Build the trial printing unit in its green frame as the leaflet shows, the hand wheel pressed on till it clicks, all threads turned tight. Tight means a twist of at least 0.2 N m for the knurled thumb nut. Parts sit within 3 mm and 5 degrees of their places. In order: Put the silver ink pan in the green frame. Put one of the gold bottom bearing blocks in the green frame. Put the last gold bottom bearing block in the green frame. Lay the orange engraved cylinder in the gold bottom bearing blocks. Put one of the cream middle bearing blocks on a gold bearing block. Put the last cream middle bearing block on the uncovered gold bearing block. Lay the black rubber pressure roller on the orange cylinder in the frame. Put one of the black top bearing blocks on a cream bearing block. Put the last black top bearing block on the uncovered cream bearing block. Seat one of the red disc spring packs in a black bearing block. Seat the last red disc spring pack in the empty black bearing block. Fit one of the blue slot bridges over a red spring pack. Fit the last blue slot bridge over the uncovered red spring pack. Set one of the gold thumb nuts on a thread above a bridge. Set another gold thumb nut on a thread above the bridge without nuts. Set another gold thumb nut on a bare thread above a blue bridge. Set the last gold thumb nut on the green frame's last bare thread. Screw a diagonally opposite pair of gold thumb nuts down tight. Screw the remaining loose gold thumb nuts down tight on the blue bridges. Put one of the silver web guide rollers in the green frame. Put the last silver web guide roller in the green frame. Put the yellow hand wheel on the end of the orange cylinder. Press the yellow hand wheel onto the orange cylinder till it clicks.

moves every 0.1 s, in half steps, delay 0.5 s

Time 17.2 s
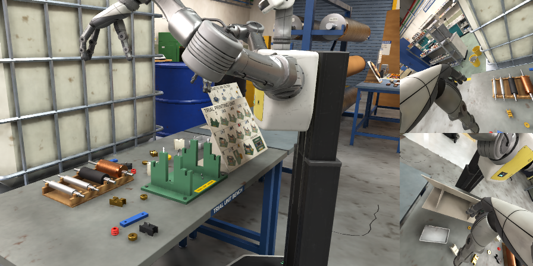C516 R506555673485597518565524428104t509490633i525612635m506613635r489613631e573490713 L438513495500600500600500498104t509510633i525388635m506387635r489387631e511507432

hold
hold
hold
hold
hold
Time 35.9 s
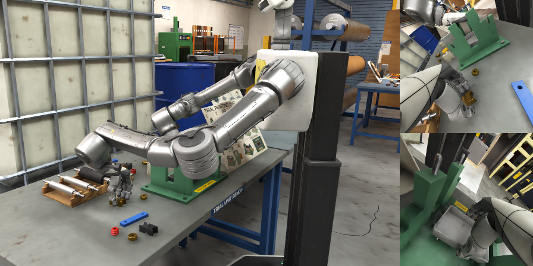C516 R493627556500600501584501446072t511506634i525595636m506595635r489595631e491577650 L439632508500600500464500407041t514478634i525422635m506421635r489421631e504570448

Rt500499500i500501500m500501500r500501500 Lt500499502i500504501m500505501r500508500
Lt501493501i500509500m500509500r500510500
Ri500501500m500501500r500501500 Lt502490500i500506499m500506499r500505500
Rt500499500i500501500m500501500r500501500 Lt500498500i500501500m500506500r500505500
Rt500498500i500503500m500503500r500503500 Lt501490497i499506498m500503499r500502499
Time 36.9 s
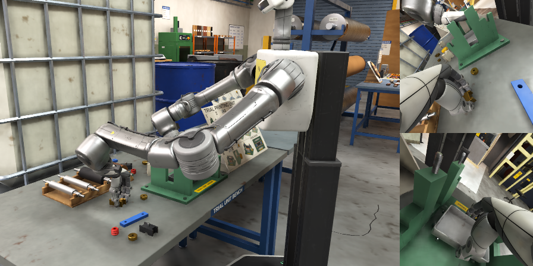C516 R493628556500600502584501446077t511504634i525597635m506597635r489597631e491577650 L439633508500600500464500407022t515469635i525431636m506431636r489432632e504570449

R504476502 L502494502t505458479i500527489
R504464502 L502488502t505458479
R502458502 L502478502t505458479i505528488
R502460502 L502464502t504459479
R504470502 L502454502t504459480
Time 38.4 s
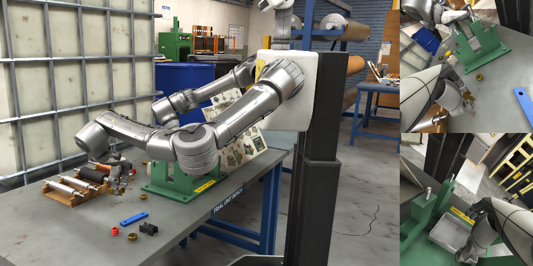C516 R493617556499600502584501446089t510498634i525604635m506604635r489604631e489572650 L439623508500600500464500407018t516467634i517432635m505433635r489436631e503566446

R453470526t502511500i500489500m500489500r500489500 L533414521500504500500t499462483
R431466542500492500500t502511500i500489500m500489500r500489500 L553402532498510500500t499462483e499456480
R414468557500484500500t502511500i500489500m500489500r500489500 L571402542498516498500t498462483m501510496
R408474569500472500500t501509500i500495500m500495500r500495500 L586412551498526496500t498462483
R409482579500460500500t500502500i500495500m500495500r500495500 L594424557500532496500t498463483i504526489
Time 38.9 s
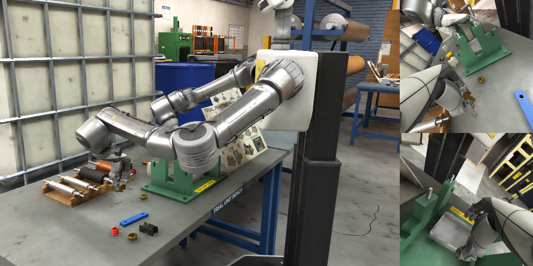C516 R491615557500600502584501446076t511505634i525596635m506597635r489597631e488571650 L440619508500600500464500407019t516467634i517432635m505433635r489436631e503565445

R415488589500452502500t500502500e482450501 L602440561498534494500t497463483
R421492597500448502500t500502500m500499500e476422505 L606454563498534494500t497463483i503526490
R429496606502446500500t501513498i499493499m500497499e474400505 L598476559498528496500t497463483i502524491
R436500610502446500500t500501500i500500501m500499500e480404505 L582494549498520496500t496463483i501523491
R448504616502446500500i500501500e488412510 L557512532500512496500t496463484
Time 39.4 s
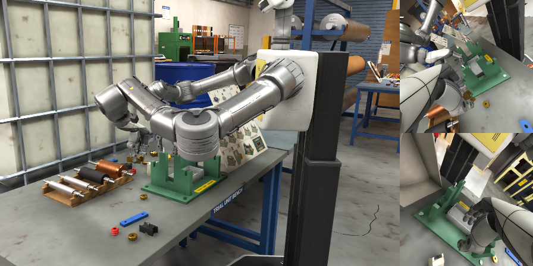C516 R472608570500600501591501459046t514520634i525582635m506582635r489583631e485562654 L456596518500600498451499413019t516467634i518432635m505433635r489436631e504555440

R456508621502446502500m500501501e495418516 L533522519t496464485i498517494
R468510623502450502500e503442524 L514522508t496465485m499509496
R478516623502454500500e513478536 L506516504t495465485
R492526622502464500500e522502551 L502508502t495466486i498517494
R500534616502476500500 Lt495466486i498516494
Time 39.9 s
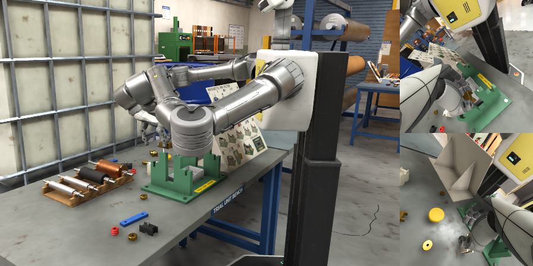C516 R453608596500600499600500504036t515526633i525577636m506579635r489581631e481543656 L479589531502600496432498427019t516468634i525433635m507433635r489433632e501553443

R505534598502488500500 Lt495466486
R508534574502494502500 Lt495466486
R508528546 Lt495466486
R507520524 Lt495466486i497517494
R504508508502500500500 Lt495466485
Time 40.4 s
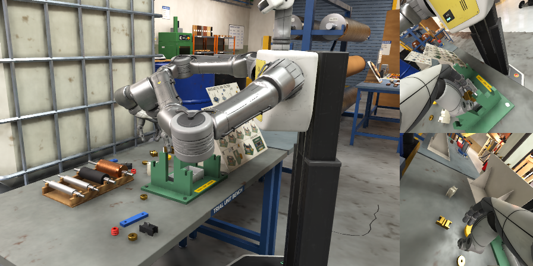C516 R447612626500600499591500541042t514522634i525579635m506580636r489581631e483531666 L482594532503600497431499428019t516468634i526433636m506433635r489433632e501557444

R502502502 Lt495465485
Lt495465485
Lt495465485i497518493
Lt495464485
Lt495464485
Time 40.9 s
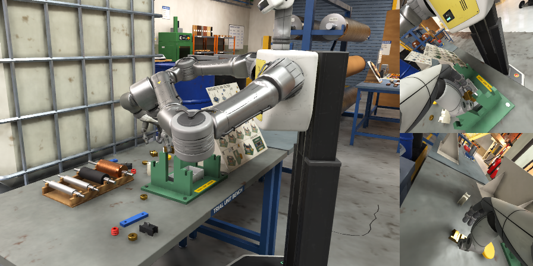C516 R448620640500600499590501544042t514522634i525579635m506580636r489581631e488535675 L482594532503600497431499428019t516468634i526433636m506433635r489433632e502557443

R502498498 Lt495464485i498519493m500510496
Lt495464485
Lt495464484
Lt495464484i497518493
Lt495464484
Lt495465485
Lt495465485
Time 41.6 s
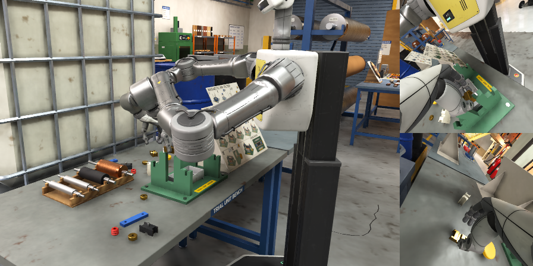C516 R448620640500600500590500544042t514522634i525579635m506580636r489581631e488535675 L482594532503600497431499428019t516468634i526433636m506433635r489433632e501557444

L504494500500496502500t495464485
L504494502502490502500t495464485r500506498
L504496502504484504500t495464485
L502500500506482504500t495465485
L504500500504484504500t495465485
L502500500502488502500t495465485
R502498500 Lt495464485
L502498500t495464485
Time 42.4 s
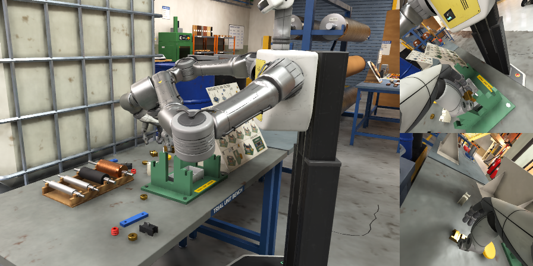C516 R448620640500600500590500544042t514522634i525579635m506580636r489581631e488535675 L482593533502600497433499426019t516468634i526433636m506433635r489433632e502557443

Lt495464485
Lt495465485
Lt495465485
Lt495465485m500509496
Lt495465485i497519493
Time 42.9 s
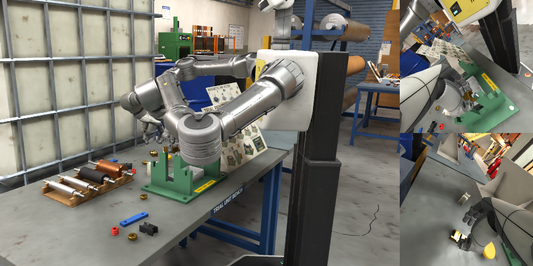C516 R448620640500600500590500544042t514522634i525579635m506580636r489581631e488535675 L482593533500600500442500418019t516468634i526433636m506433635r489433632e506557440

Lt495465485
Lt495464485
Lt495465485
Lt495465485
L502500498t495465485
L502502498502500502500t495465485r500507497
L502504500504498504500t495465485
L504506500t495465485
L502508500t495465485r500506498
L502510500t495464485
L502510502t495464485
L502508500t495465485
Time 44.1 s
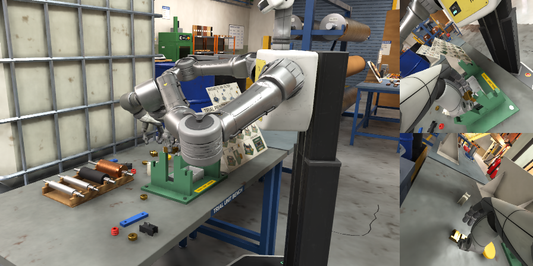C516 R448620640500600500590500544042t514522634i525579635m506580636r489581631e488535675 L482594532499600501443500418019t516468634i526433636m507433635r489433631e506558439

L502506500t495465485
L502504498t495465485
Lt495464485
Lt495464485
L502498500500500500500t495465485
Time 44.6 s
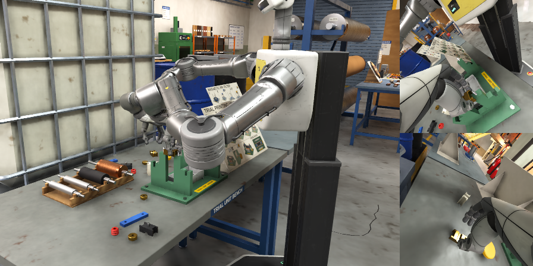C516 R448620640500600500590500544042t514522634i525579635m506580636r489581631e488535675 L482597533498600502443500418019t516468634i526433636m507433635r489433631e508559439

L502500500t495465485
L502510498t495465485
R502500500 L502522498t495465485
R502508500 L502540500t495465485i497520492
R502520500 L502556500t495465485
R502534500 L502564498t495465485
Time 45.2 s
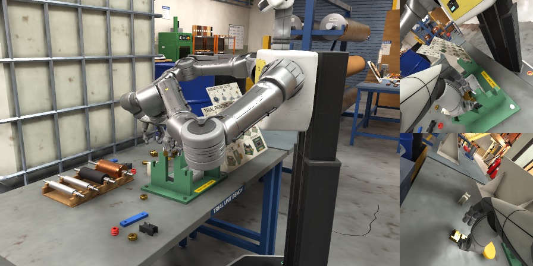C516 R448620640500600500590500544042t514522634i525579635m506580636r489581631e488535675 L482598533499600502443501418019t516468634i526433636m507433635r489433631e508560439

R502546500500498500500 L502562498t495464485
R502546500e495526482 L502556500t495464485
R502540498t500502500i500499500m500498500r500498500 L502548500t495464484
R504526500t500503500m500499500r500497500 L502532498t495464485
R504516500t501513498i500494499m500496499r500497500 L504516498t495464485
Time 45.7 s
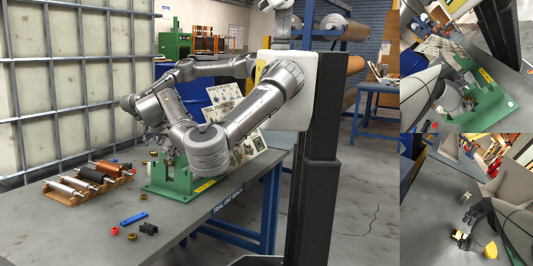C516 R448623640500600500590500544042t514522634i525579635m506580636r489581631e488536674 L482607533499600502443501418019t516468634i526433635m507433635r489433631e510564439

Rt500502500i500498500m500498500 L504508498t495464484
Rt500507499i500496500m500497499 Lt495464485
Rt499495501i500501501m500500501 Lt495464485
Rt500498501m500499500r500498500 Lt497473490i497515494m500507497r500505498
Rt500501501i500497500m500496500r500495500 Lt498490497i499505498m500502499r500502499
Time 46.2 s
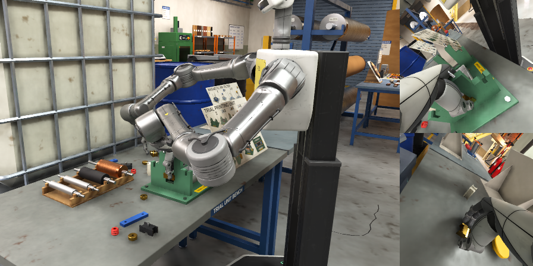C516 R448633640500600500589500545039t514524634i525579635m506579636r489579631e487542671 L482619533499600502443501418019t516468634i526433635m507433635r489433631e513571441

Rt501506501i500493500m500492500r500492500 Lt500501500i500499500m500499500r500499500
Rt502510500i500490500m500489500r500490500
Rt501505500i500495500m500495500r500495500 Lm500499500r500499500
Rt500502499i500499499m500500499r500495500 Lt500500499i500499500m500499500r500499500
Rt502519494i499492497m500497498r500498499 Lt500502500i500497500m500497500r500497500
Rt504534486i498483494m500491496r500496498 Lt499506500i500493500m500494500r500493500
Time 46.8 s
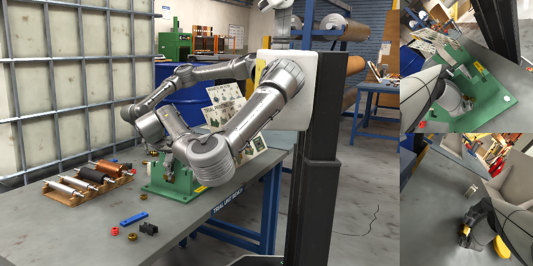C516 R448633640500600500589500545032t515527634i525575636m506575635r489576631e487543671 L482620533500600501443500418020t515468634i525432635m507432635r489433631e513571441

Rt506544478i497476490m500487494r500493498 Lt499505500r500493500
Rt505542479m500487495r500494498 Li499496500
Rt505541480i497475490 Lt500500501
Rt505541480r500493498 Lt500499500
Rt505541480 L504498498
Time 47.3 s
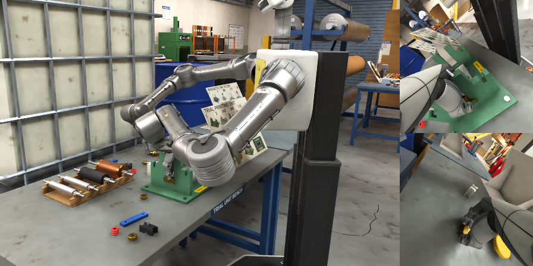C516 R448633640500600500589500545021t515532635i525569635m506569635r489568632e487543671 L482620533500600501443500418025t515471634i526430636m507430635r489431631e513571441

Rt505541479 L504488498
R502494500t505541480i496476491 L504474498
R502488500t505540481i496477491 L504450498
R502480500t505540481 L504428500
R502466500t505539481m499488495 L502412500
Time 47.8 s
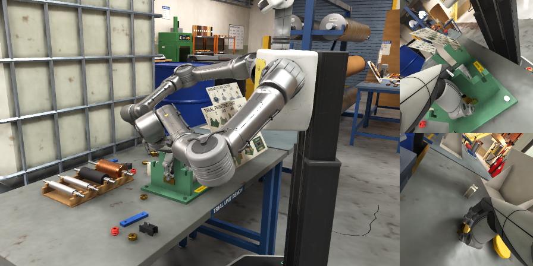C516 R448633640500600500589500545019t516534634i525569635m507569635r489568631e487543671 L482620533500600501443500418035t514475635i525424636m507425635r489424631e513571441

R502454500t504539482 L502406500
R502456500t504539482 L500408500
R504468500t504539482 L502418502
Rt504539482 L502440500
Rt504539482 L502462500
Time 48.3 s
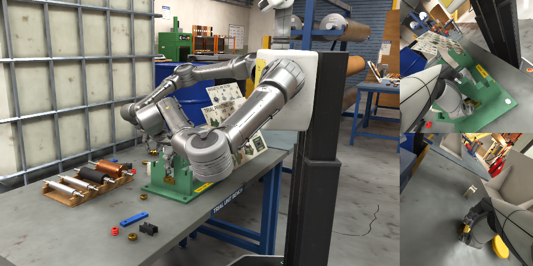C516 R448632640500600500589500545019t516534634i523569635m507569635r489568632e488542672 L482611532498600502443500418034t514474634i525424636m507425635r489424631e511567440

R502498500t504539482 L502480500
Rt504538482
R502496500t504538482
Rt503538482
R502496500t503539482 L500498502t500502500i500499500m500498500r500498500
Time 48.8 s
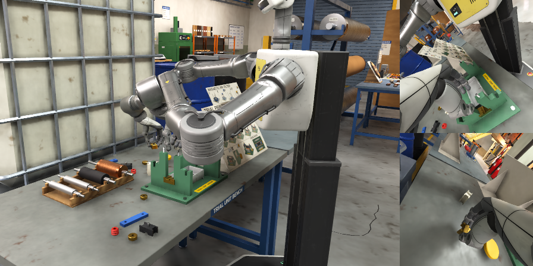C516 R448623640500600500589500545019t516534634i523569635m506569635r489567632e488537674 L482590532498600502443500418034t514474634i525424636m507425635r489424631e507556438

R508490494500496500500t503539482 L492498506t499505500i500495500m500494500r500495500
R517478485500490500500t503539482 L482500511t499508500i500492500m500491500r500491500
R533462465500484500500t503539482 L457506523t498510500i500490500m500489500r500489500
R550446446500478498500t503538482e494466496 L433514534498498498500t498511500i500489500m500489500r500489500
R566436428500476498500t503538482e485440479 L408524545t498512500i500489500m500489500r500489500e440514570
R577430418500478498500t503538482e479432467 L396532553498498500500i500491500r500492500
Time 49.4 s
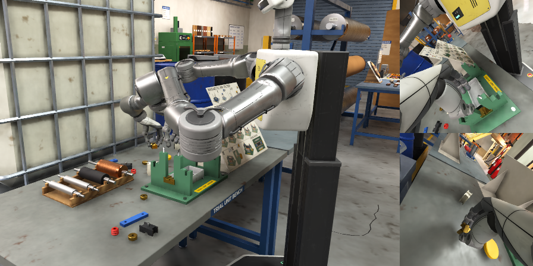C516 R448623640500600500589500545019t516534634i523569635m506569635r489567632e488537674 L482588533498600502443501418035t514475634i525424636m507424635r489424631e506555438

R583428411500480498500t503538482r500493497e479442461 L390536556
R585432409500482498500t502539482e479462457 L390542556500498502500
R587436407500482498500t502539482e476448441 L388544556
R587438407500482498500t502539482r500494498e474438425 L390548554500498504500
R587440405500482496500t502538482e475446417 L392548555498498504500
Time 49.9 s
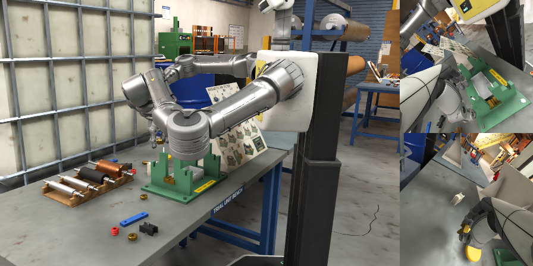C516 R457613629500600500581500558019t516534634i523569635m506568635r489567632e487529674 L468591539500600501444501417063t512489634i525409636m507409635r488409632e497557449

R589444403500482496500t502538482e477460415 L398548551
R589454405500480496500t502538482e477474405 L412546545500498504500
R585466409500476498500t502538482e479486399 L431542536
R573484420498476498500t502539482e485496405 L455530523
R558502436498478498500t501539482 L476518513
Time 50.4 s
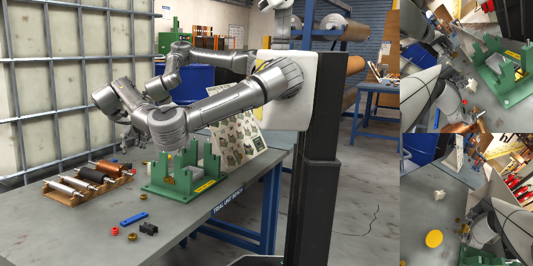C516 R478597606499600501570500571019t516534634i523569635m506568635r488567631e482514661 L440602554502600501444502417073t511493634i525404636m507405635r488404632e483559474

R539522461500484498500t501538482 L490508504
R521530481500488498500t501538482 L498500502
R508528494t501538482i500477491
R504518498t501538482
R502510500t501538482
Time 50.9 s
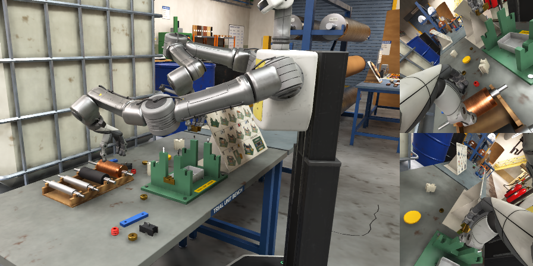C516 R498587583499600502555499583019t516534634i523569635m506568635r488567631e476506637 L419614565502600501445502416073t511493634i525404636m507405635r488404632e476556501

Rt501538482i497479492
Rt501538482i496480492
Rt500537483
Rt500537483m499489495
Rt500537483
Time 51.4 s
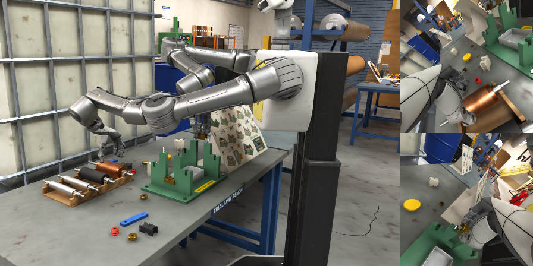C516 R503593578500600502548498588019t516534634i526569635m506568635r488568631e475512629 L417615565501600500445501416073t511493634i525404636m507405635r488404632e475556503

R504498500t500537483
R506500502498504500500t500538483i497479492
R506504502t500538483
R504506502500504502500t500538483
R504506500500502502500t500538483
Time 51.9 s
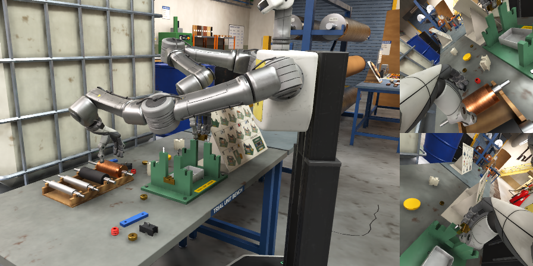C516 R503594578500600502548498588019t516534634i526569635m506568635r489568631e475512629 L417615565500600500445501416073t511493634i525404636m507405635r488404632e475556503

R502506500t500538483
R502508500t500538483
R502508502t500537483m500489496
R502508500t500537483
R502506500t500537483 L504498500
R502504500t500537483
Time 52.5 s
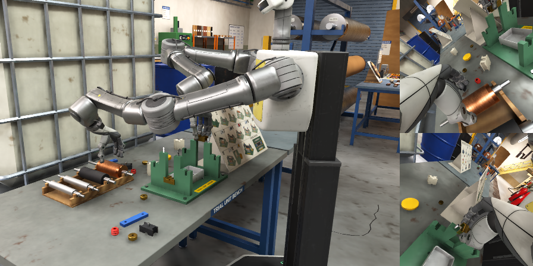C516 R504595578500600501550499587019t516534634i526569635m506568635r488568631e474513629 L417615565500600500445501416073t511493634i525404636m507405635r488404632e475556503

Rt500537483
Rt500537483
Rt500537483
Rt500537483
R502504500t500537483
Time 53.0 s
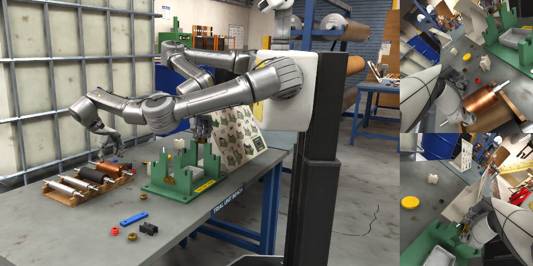C516 R504597578500600501550499587019t516533634i526569635m506568635r488568631e474515629 L417615565500600500445501416073t511493634i525404636m507405635r488404632e475556503

R502516500t500536483
R502534500t500536484 L504502500
R502550500t500536484 L504512498
R502558500t500537483e496544494 L504528498
R502562500t500537484e498542494 L504542498498500502500
R502558500t500537484r501493497 L504546498
R504554500t500537484 L504544498
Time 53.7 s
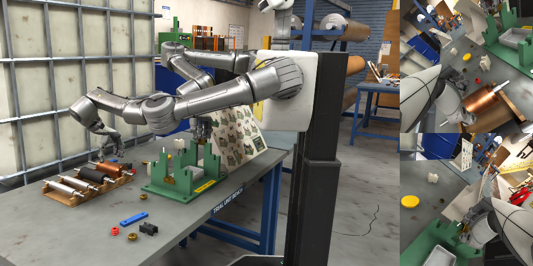C516 R504599578500600501550499587019t516534634i526569635m506568635r488568631e474517629 L417615565500600500445500416073t511493634i525404636m507405635r488404632e475556503

R502536500t500537484 L502528500t501497500i500502500m500503500r500503500
R502524500t500536484 L504520500i500504500
R502510500t500537484r500494498 L504508500t500499500i500499500m499500500
Rt500536484 Lt500493500i500503500m500502500
Rt500537484 L504498498t500499500i500501500m500501500
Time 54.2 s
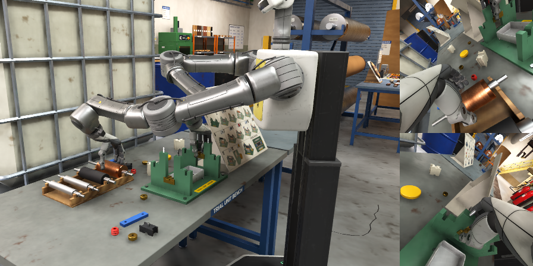C516 R504614578500600501550499587019t516533634i526568635m506568635r489568631e474528627 L418623565500600499445500416073t511493634i525404636m507405635r488404632e477559506

Rt500537484 Lt500496500
Rt499519494i498489497m500495498r500497499 Lt501485498i499508499m500506499r500506500
Rt500499500i500499500m500499500r500499500 Lt500498500i500502500m500503500r500503500
Ri500501500m500501500r500501500 Lt500497500i500504500m500506500r500505500
Lt499503500i501504500m500506500r500506500
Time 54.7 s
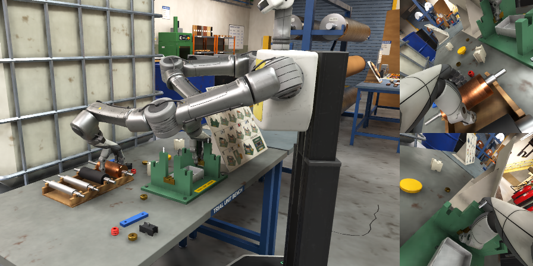C516 R504620578500600501550499587019t516533634i526568635m506568635r490568631e474532627 L417628565500600500445499416068t512491634i525405636m506407635r489407632e477561508

Rt500500499i500501500m500501500r500501500 Li500509500m500510500r500509500
Ri500501500m500501500r500502500 Li500505500m500501500r500505500
Rt499496500i500505500m500505500r500505500 Lt500498500i500501500m500501500r500501500
R502500500t499494500i499507500m500506500r500507500 Lt501479497i499509498m500505498r500503499
Ri499505500 Lt503463491i498519496m500511497r500506499
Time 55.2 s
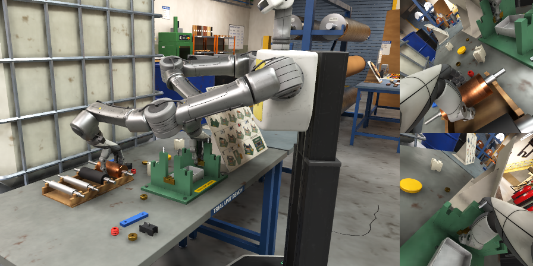C516 R504620578500600501550499587022t515531634i526570636m507569636r490568631e474532627 L417628564500600499445499416056t513483634i525411636m507412635r489411632e477561508

Rt500498500i499501500r499503500 Lt504456486i498525494m499514496r500508498
Lt504458486
Lt504457485i498527493m499516496
R502492500 Lt504457485
R502482500 L504494500t504460486i498525493m500515496
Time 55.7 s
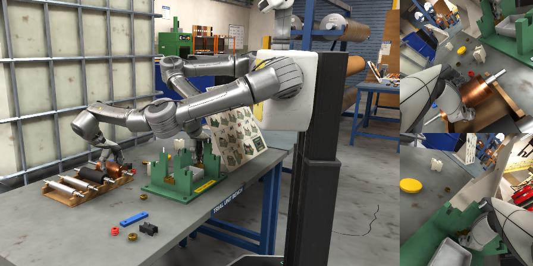C516 R504620578500600501550499587030t515528634i526575636m507574636r490573631e474532627 L417628565500600500445499416050t513482634i525417635m507416635r489415632e477561508

R502462500 L504490500t503462488i499523495m500514497r500507499
R502440500 L504482500t502465489i499522495m500513497r500506499
R502422500 L504468498t502467491i499520496m500512497
R504408498e502432510 L504450500t502469492i498519496r500506499
R504406498e504430510 L506442500t501472493i498518496m499511497r500505499
R504412500e506438510 L506442502t501473494i499516497m499510498
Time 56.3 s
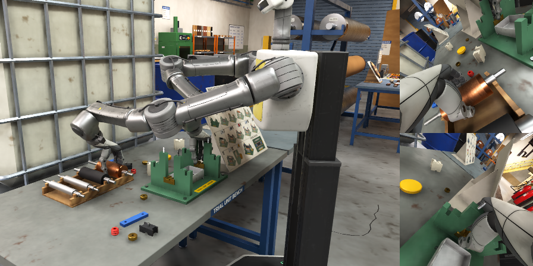C516 R504619578500600501550499587034t514526634i525576636m507576636r489576631e474531627 L417628565500600499445499416046t514480634i524418635m506417635r488416631e477561508

R502430500e506452510 L504458500t501474494
R502450500e506466504 Lt501473494
R502472500 Lt501473494i499515497
R504488500 Lt501471493i499516497
R504496500 Lt501470492
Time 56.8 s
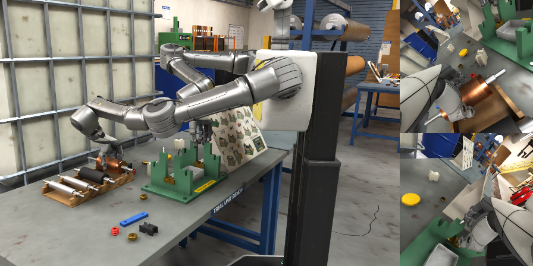C516 R504599578499600501550500587034t514526634i525576636m507576636r489576631e474516629 L417622564500600499445499416047t513481634i525418635m507417635r488416631e477559505

Lt501469492i498517496m500510497
Lt501468492
Lt501468492i498518496
Lt501468491i499518496
L506488500t501468491
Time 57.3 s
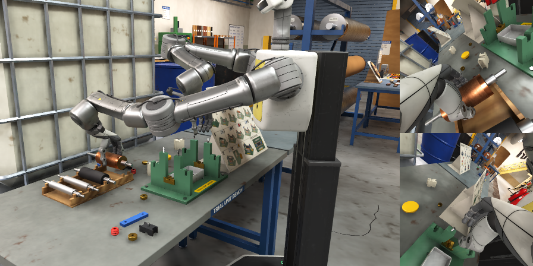C516 R503588578500600501550499587034t514526634i525576636m507576636r489576631e475508630 L417618565500600499445499416047t513482634i525418635m506418636r488416631e476558503

Lt501468491
Lt501468491
Lt501468492
Lt501469492
L504488502t500469492i499517496
R504496500496506500500 L506478502500504500500t500470492r500504500
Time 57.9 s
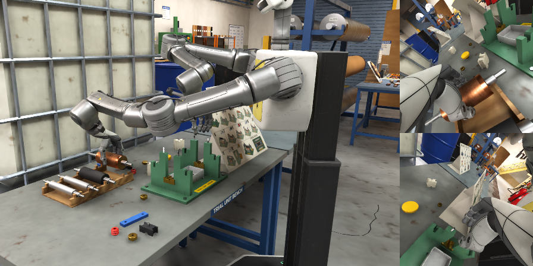C516 R503588578500600501550499587034t514526634i525576636m507576636r489576631e475508630 L418618565500600499445499416047t513481634i525418635m507418636r488416631e476558503

R504492496492514500500 L508466500500510500500t500471493i499516497
R502486494484526497500 L510446500500520500500t500471493
R502482490478538495500 L514432498500530500500t500472493
R498478486474546495500 L522422499502536502500t500472493i499515497m500509497
R495476484472552495500e514506576 L530420499500540500500t500472493
R488472486474556493500e519500585 L538424495500542500500t500472493
R484470493476558491500 L544428495500544500500t500472493m499510497e492464504
